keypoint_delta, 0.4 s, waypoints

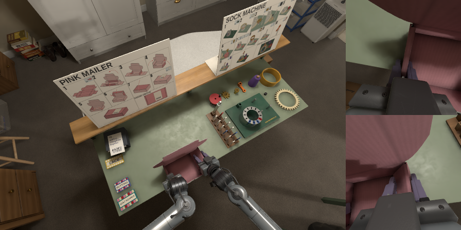R 144 893 118, -37 70 61, 89 8 45, 38. L -15 915 -10, -17 98 11, 89 11 45, 15. Base. Head 0 68. Camera 943, 0 93 37, 100 0 0

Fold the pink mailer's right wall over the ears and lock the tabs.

R492514497532509515524489511 L500507500488498493500498500 B500500500 E500500
